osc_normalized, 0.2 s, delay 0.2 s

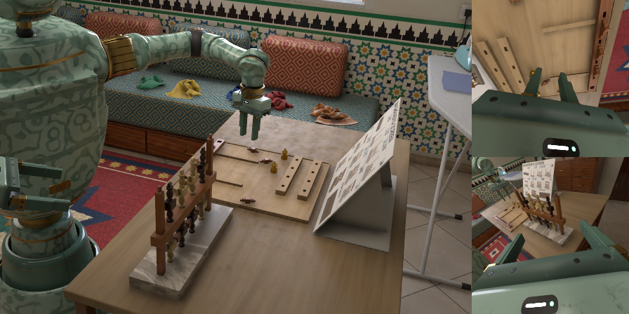R 461 -157 264, 36 88 -33, 93 -38 0, 110. L 359 490 149, 0 0 -100, -100 -5 0, 34. Base. Camera 1219 -505 752, -60 66 -46, 72 69 6

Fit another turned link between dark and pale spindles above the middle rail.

[0.000, 0.000, 0.000, 0.000, 0.000, 0.000, -1.00, -0.026, 0.214, -0.168, 0.075, -0.021, -0.305, 0.38, 0.000, 0.000, 0.000]
